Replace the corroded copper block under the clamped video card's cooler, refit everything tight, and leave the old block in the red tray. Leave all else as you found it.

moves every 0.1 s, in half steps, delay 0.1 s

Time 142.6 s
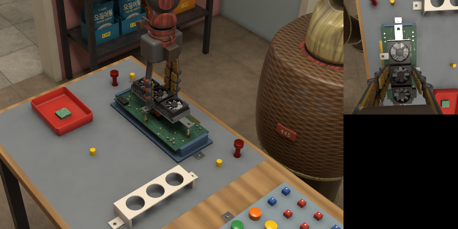C540 R496699501500600500422500437055e555544513

hold
hold
hold
hold
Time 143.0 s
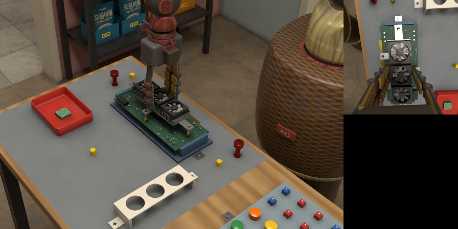C540 R496700501500600500422500437055e554545513

R502496499
R501498498
R502502499
R502504499
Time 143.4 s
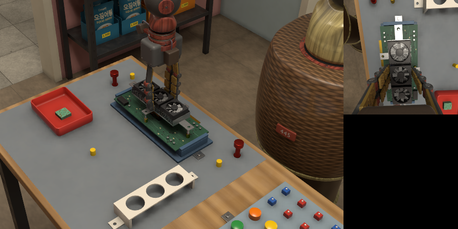C540 R496701501500600500422500437055e554545512

R502504501
R502504499
hold
hold
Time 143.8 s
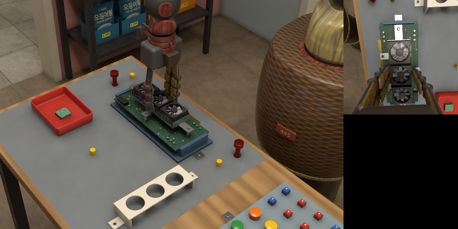C540 R496703501500600500422500437055e553546512

hold
R504500501
R504504501
R502508501
R502508499
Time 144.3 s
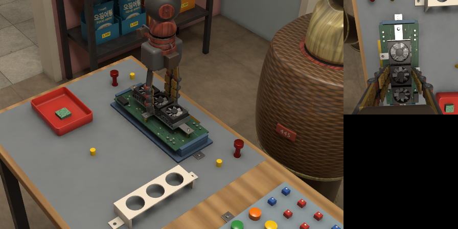C540 R496704501500600500422500437055e552546512

R502506499
R504504499
hold
hold
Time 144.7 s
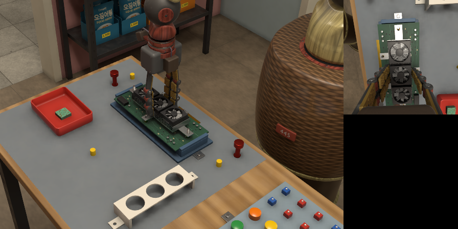C540 R496706501500600500422500437055e551548512

R504500501500502500510
R504500501500502500506
hold
hold
